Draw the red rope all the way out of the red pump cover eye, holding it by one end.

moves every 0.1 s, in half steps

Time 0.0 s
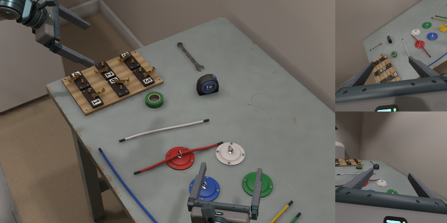C546 R532771456526507596596488475128e482817331 L437749553563573525515521403128e324742559

R499498498 L499498496500500500490
L502504499499500496500
L507514501496500491491
L517532504491502482500
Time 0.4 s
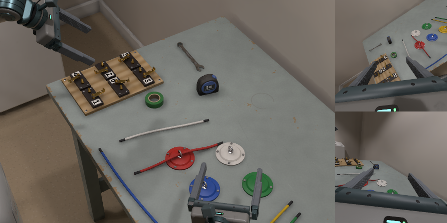C546 R532771456526507596596488475128e482817331 L438751553565572524515519403110e323744558

L527550504487504473490
R499498496 L541564501482504466500
L554574496481504462490
L569580485480502461500
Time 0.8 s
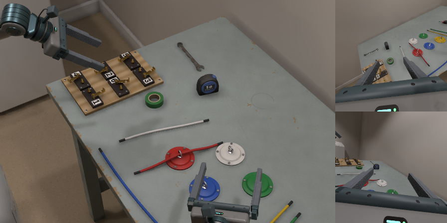C546 R532771456526507596596487475128e482817331 L445762554578561516515506401090e318758552

L580584474478502461491e486562471
L587582465480500465500e504542488
L591578457481500469490e524536501
L591572453483500474500e547524516
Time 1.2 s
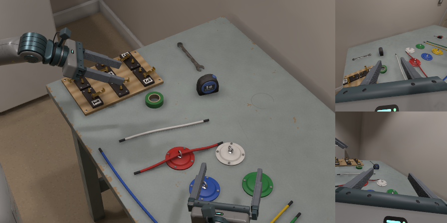C546 R532771456526507596596488475128e482817331 L460776549588546510515492402071e318766549

L586564451486500482500e560530521
L582558452489498487491e574546518
L580554453491496493500e586566511
L582552452492496497490e601590499
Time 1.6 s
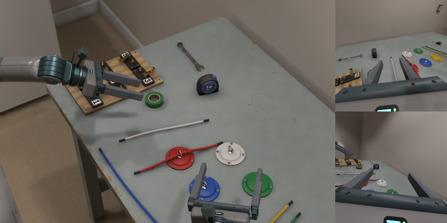C546 R532771456526507596596488475128e482817331 L474786542591540509516484403052e329774552

L589552447492494501500e620610487
L596554443494492507490
L601554440498490512500
L602554438501490519491
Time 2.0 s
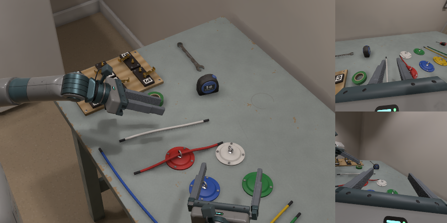C546 R532771456526507596596488475128e482817331 L490796533589544512522482404033e350793548

L602552438503488525500
L602550438506486530500
L599548441509484533500
L593542446510484537500
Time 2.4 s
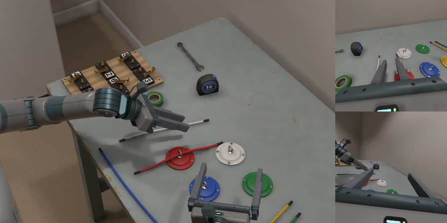C546 R532771456526507596596488475128e482817331 L507806524579558521532490406033e381806540

L575534457511484532500
L556522467509488527500
L532512478506492519500
L515504490
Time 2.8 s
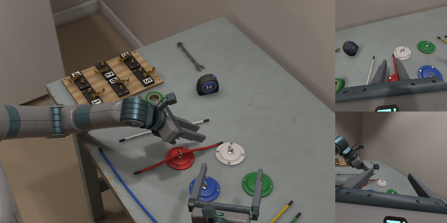C546 R532771456526507596596488475128e482817331 L516810519568568528539500408033e404807532

L505500496501498504500
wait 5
L497498499
hold
hold
L506512504e499494507
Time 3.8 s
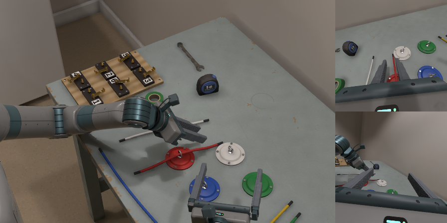C546 R532771456526507596596488475128e482817331 L517810518567568529540500408033e406807531

L516526509e498490512
L529542514e500484515
L535550518e503480518
L535552516e503480518
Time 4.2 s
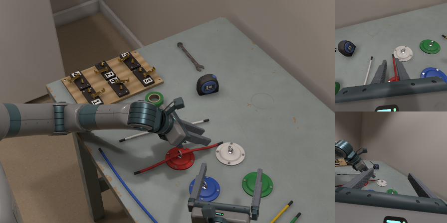C546 R532771456526507596596488475128e482817331 L521816520567568529540500408033e406804534

L529546514e504482516
L523536510e506484510
L516524509e506488509
L508514503e504492505
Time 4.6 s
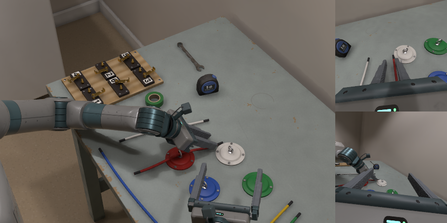C546 R532771456526507596596488475128e482817331 L526823523567568529540500408033e406802536

L503506501
hold
L500498500500500500468
hold
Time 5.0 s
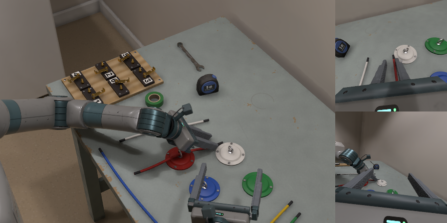C546 R532771456526507596596488475128e482817331 L526824523567568529540500408033e406801536

hold
L497498499
hold
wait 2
L504484500
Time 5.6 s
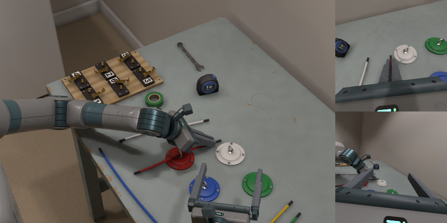C546 R532771456526507596596488475128e482817331 L526824523567568529540500408006e407801536

L513472506
L534460515499498498500
L553458524501498497500
L570466535500496496500
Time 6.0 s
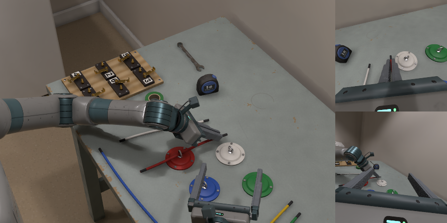C546 R532771456526507596596488475128e482817331 L532818526567568530541500409006e411799536

L582476543502496495500
L588486547502496495500
L591492550504496494500
L591496550503498492500
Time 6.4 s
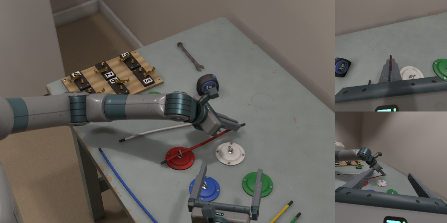C546 R532771456526507596596488475128e482817331 L547816534568566532543500410006e421795534

L589496551503498492500
L588496553503498492500
L588496553502496495500
L588502553504496494500
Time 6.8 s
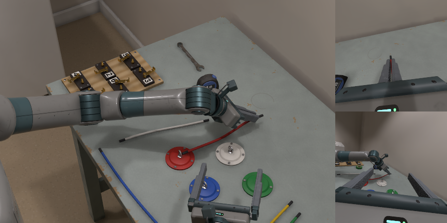C546 R532771456526507596596488475128e482817331 L563816543570563534544500410006e431790530

L586508549e570452470
L575520543504498494500e564450477
L562526538502498495500e556450480
L541532527e542464481
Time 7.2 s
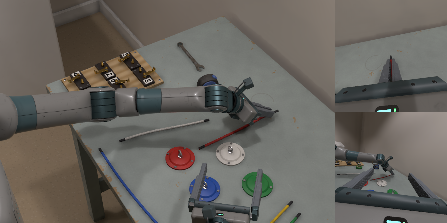C546 R532771456526507596596488475128e482817331 L575820550571561536545500411006e441782526

L524530518501498497500e528476484
L510520509
hold
hold
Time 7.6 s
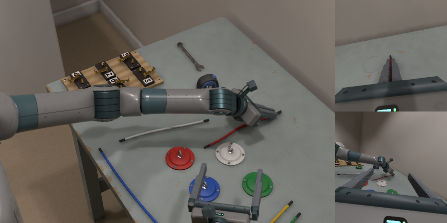C546 R532771456526507596596488475128e482817331 L578823551571560537546500411006e445780524

hold
L497498499500500500532
hold
hold
hold
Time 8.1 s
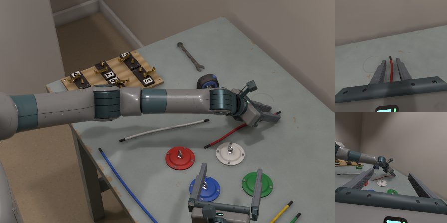C546 R532771456526507596596488475128e482817331 L578823551571560537546500411038e445779524

L497496499
L495484498
L489466494
L477442490
L465424484
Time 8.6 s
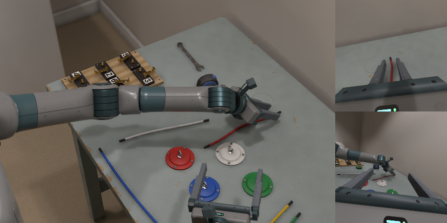C546 R532771456526507596596488475128e482817331 L576819551571560537546500411038e443779526

L454412477
L447406474
L441408470
L438412469
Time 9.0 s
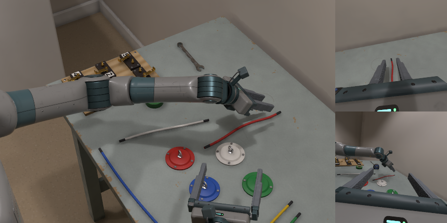C546 R532771456526507596596488475128e482817331 L568804547571560537546500411038e437777534

L444424473
L452440478
L470462484
hold
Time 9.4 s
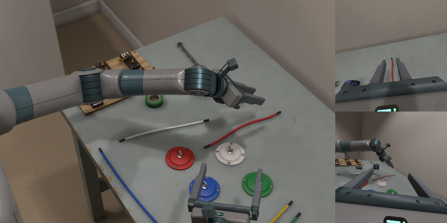C546 R532771456526507596596488475128e482817331 L560794543571560537546500411038e433776538

hold
hold
hold
hold
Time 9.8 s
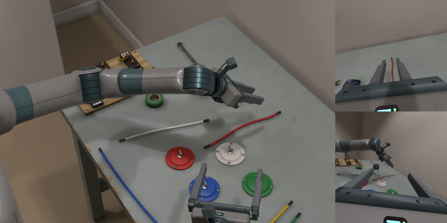C546 R532771456526507596596488475128e482817331 L560793542571560537546500411038e433775539

hold
hold
hold
hold
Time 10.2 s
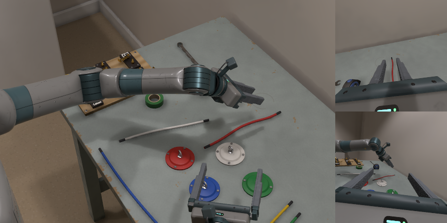C546 R532771456526507596596488475128e482817331 L560793542571560537546500411038e433775539

done
